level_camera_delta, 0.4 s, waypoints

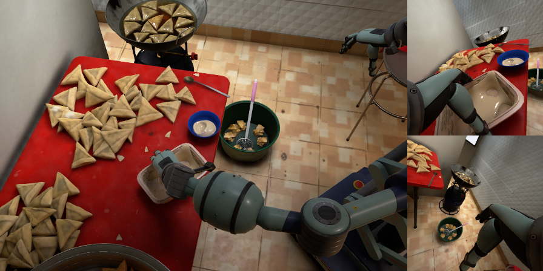R 465 808 803, 0 100 0, -56 0 83, 96, tips 15 -12 123, 21 106 124, 4 106 125, -13 107 122. L -87 936 493, 9 98 15, 58 7 -81, 96, tips 18 19 121, 21 -110 122, 3 -104 125, -13 -105 122. Camera 988, 0 83 55, 100 0 0

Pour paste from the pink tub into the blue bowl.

R500500500t500500500 L500508500500500500499t499460507i499527506m501518500r500504501
